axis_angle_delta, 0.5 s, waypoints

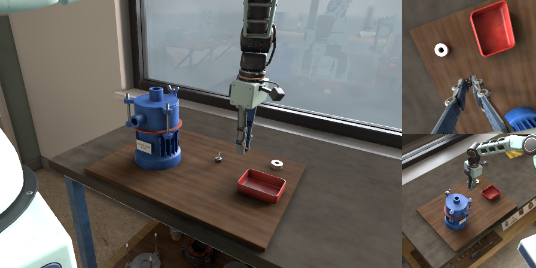R 628 133 72, -1 1 -100, -98 -20 0, 16. Base. Camera 58 -273 423, 64 64 -42, 72 -69 4

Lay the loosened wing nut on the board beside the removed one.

position: 0.3 -0.1 -3.7; rotation: -0.12 -0.67 -0.73 1.0; gripper: 0.8
base: 0.0 0.0 0.0
